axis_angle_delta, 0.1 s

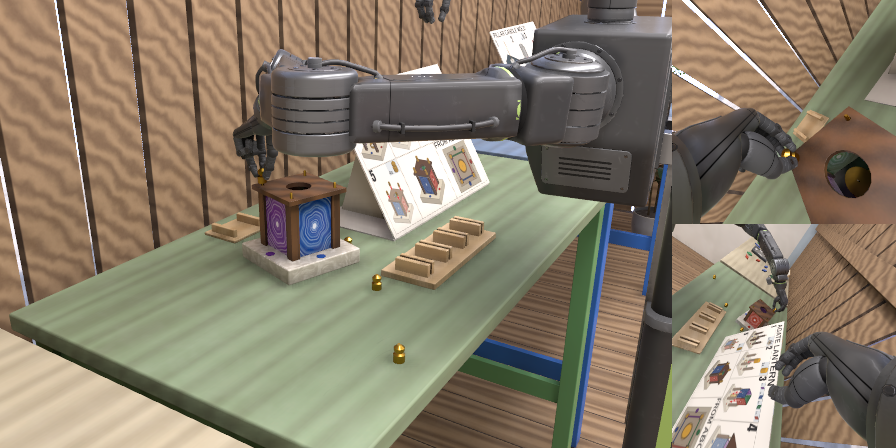R 423 -319 383, 0 0 -100, 45 89 0, 21, tips 12 23 104, 20 56 105, 6 56 105, -8 33 55, -18 33 50. L 561 131 161, 6 -1 -100, -90 43 -6, 5, tips 13 -29 104, 20 -45 105, 5 -49 105, -9 -36 47, -18 -35 43. Base. Camera -65 1072 502, 43 -83 -36, -89 -46 -1

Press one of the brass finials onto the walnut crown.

right position: 0.0 0.0 0.0; rotation: -0.43 -0.90 -0.01 0.1; gripper: 2.1; thumb: 0.0 0.0 0.0; ring: 0.0 0.0 0.0; little: 0.0 0.0 0.0
left position: 0.0 0.0 -0.5; gripper: 0.0; thumb: 0.2 -2.0 -0.8; index: -0.3 1.0 -0.4; middle: 0.0 1.1 -0.6; ring: 0.0 0.1 0.0; little: 0.0 0.0 0.0
base: 0.0 0.0 0.0
